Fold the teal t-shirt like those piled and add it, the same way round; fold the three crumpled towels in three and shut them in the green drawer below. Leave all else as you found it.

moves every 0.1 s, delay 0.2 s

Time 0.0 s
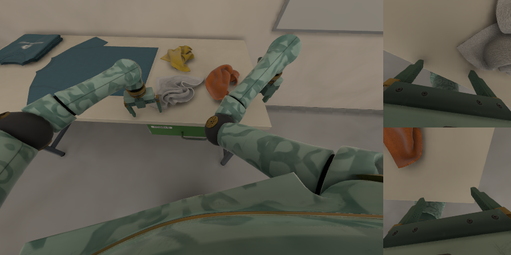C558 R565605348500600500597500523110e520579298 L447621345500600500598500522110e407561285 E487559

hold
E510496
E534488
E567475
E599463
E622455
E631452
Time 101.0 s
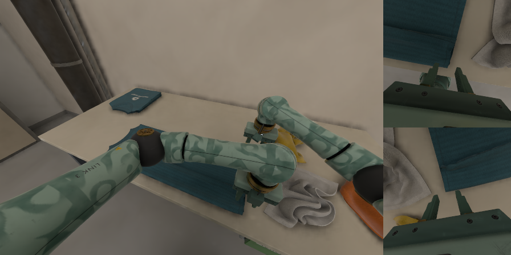C539 R567611345499600500409499541040e601566282 L543613292499600500591501459041e471560304 E507540

hold
hold
hold
hold
R495509498 L497506500
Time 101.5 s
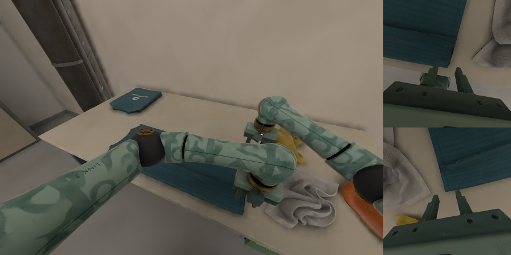C539 R568611345500600500409500541040e601566281 L543613292499600500591501459041e472560304 E507540

R491518498500499500500 L495514500500499500500
R491523498 L495519500
R495524498 L497520500
R498522499 L498521500
R499518500 L499519500
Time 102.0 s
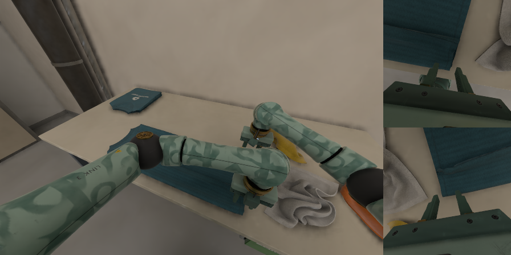C539 R565617344500600500409500540040e600569281 L542618292500600500591500459041e471563304 E507540

R499510499 L499511500
R500503499
hold
hold
L500500499
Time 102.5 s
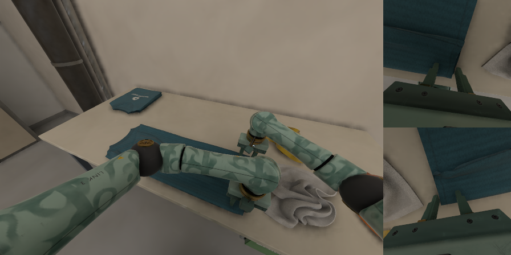C539 R564625344500600500409500541040e598574280 L541626292499600500591501459041e470568303 E507540

R500501500 L500501499
R500502500 L500502499
R499502499 L500502500
R499502499 L500502500
R500502499 L500502499
R500503500 L500502499
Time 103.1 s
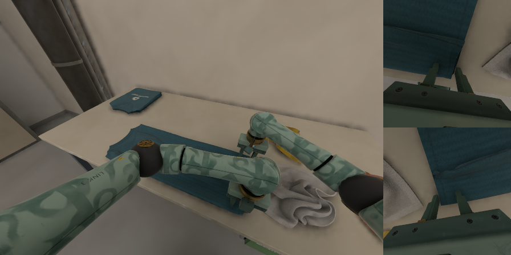C539 R564626344500600500409500541040e598574280 L541627292499600500591500459041e470568302 E507540

R500503500 L500502500
R500502500 L500502500
R500502499 L500502500
R500502499 L500502500
L500502500
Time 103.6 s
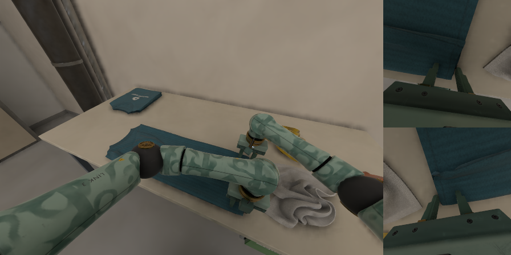C539 R564627344500600500409500540040e597575280 L541628292499600500591500460041e470569302 E507540

R500503500 L500502500500500499497
L500502500500500499509
hold
hold
hold
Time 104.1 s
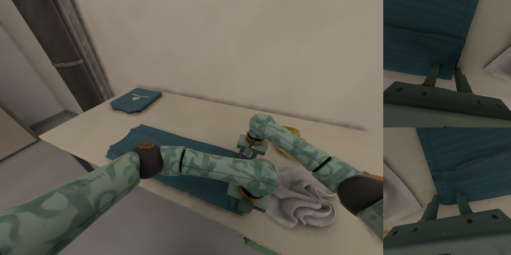C539 R564627345500600500409500541040e597575280 L542628293500600501591500460038e470570302 E507540

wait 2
R498502500500500500492 L497502501500500500492
R494502502 L494502502
R492502503500500500492 L491502504499500500492
R491502504 L490502504499500500492
R492502503500500500492 L492502503
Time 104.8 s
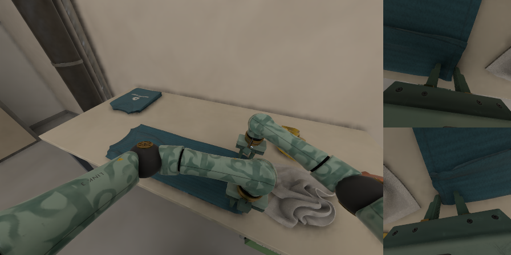C539 R563627345500600500409500540024e597575280 L540628293500600501591501459031e469570303 E507540

L496502502500500500492
R499503500500500500492
L500502500500500500493
R500503499499500500496
L500503500500500500496
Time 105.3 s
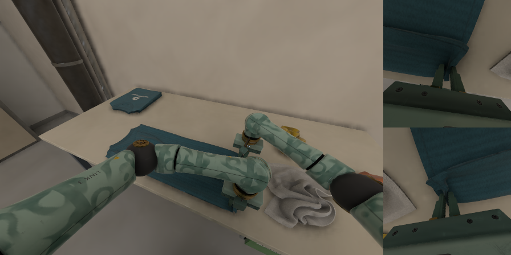C539 R561627346500600501409500540009e594575282 L538628294500600500591500459016e466569304 E507540

R500503499500500500497
L499503500500500500497
hold
hold
hold
R499498500 L498497500
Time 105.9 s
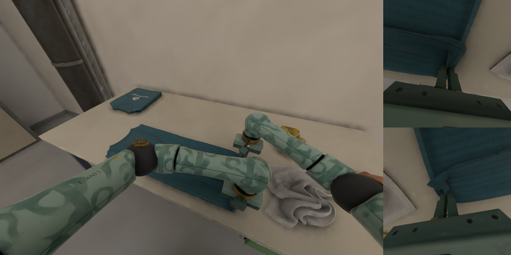C539 R560627346500600501409499540004e595575282 L538628294500600501591500460006e466569304 E507540

R498491501 L497491501
R495482502 L495483502
R493475502499499499500 L493476502
R491472503 L492472502499500500500
R490471504 L491471504
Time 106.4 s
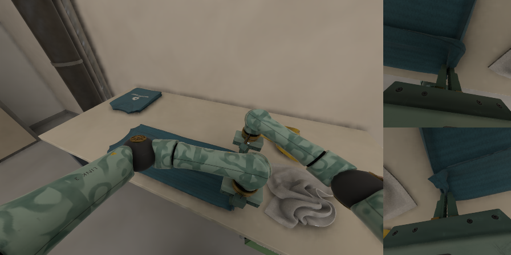C539 R559624346500600500409500540004e594573282 L536624294500600500592500460006e465567305 E507540

R489472505 L489471505
R489473505 L488472504500500500500
R487473505 L487473504e487483507
R486473505 L486473505e487484506
R485473506 L485474506
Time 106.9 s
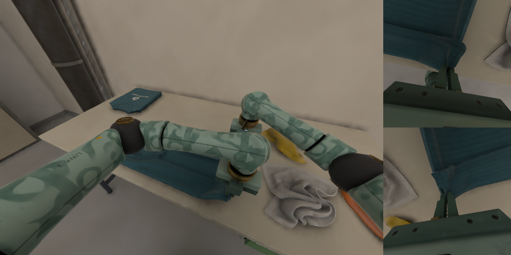C539 R554609349500600499408501540004e591564288 L531609297500600500592500460006e460555310 E507540

R484474506 L484474506
R483475506 L483475505
R483477507 L484477506
R486483505 L487482505
R491489503 L491488503
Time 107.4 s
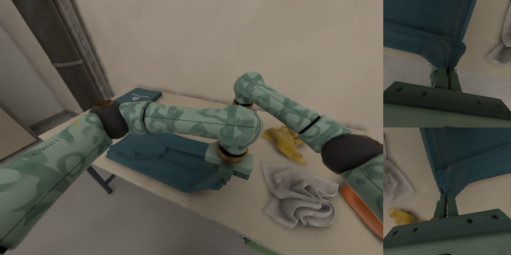C539 R546594352500600499408501540004e585554293 L523595300500600500592500460006e451545313 E507540

R496494501 L496495501
L499498500
hold
hold
hold
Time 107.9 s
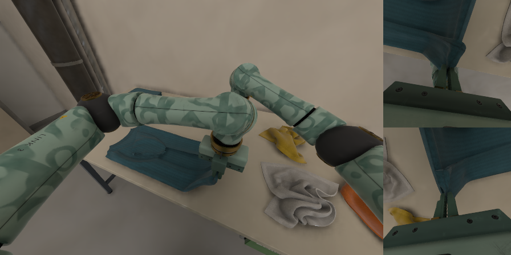C539 R541589354500600499408501540004e580550295 L519590302500600500592500460006e447540314 E507540

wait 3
B501502500
B502508500
B505517500
B507526500
B510535500
B512544500
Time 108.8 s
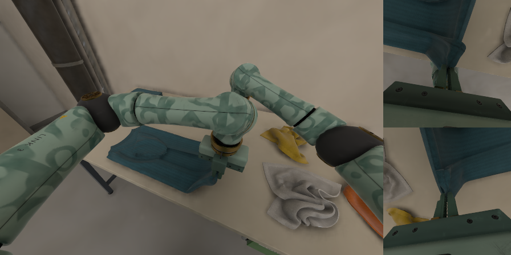C539 R541589354500600500408500540004e578550296 L518590302499600500592501460006e445540315 E507540

B515550500
L498500500 B516556500
B517560501
B518564500
B519565500
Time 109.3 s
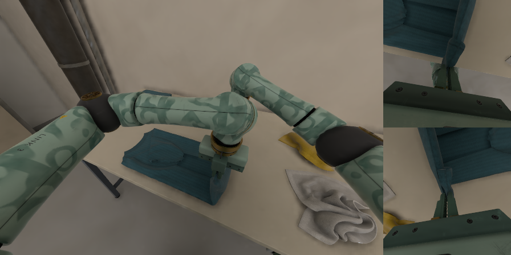C539 R541589354500600500408500540004e577550297 L519590302500600500592500460006e444540315 E507540

B519565500
B518564501
B517562501
B516558500
B515552500
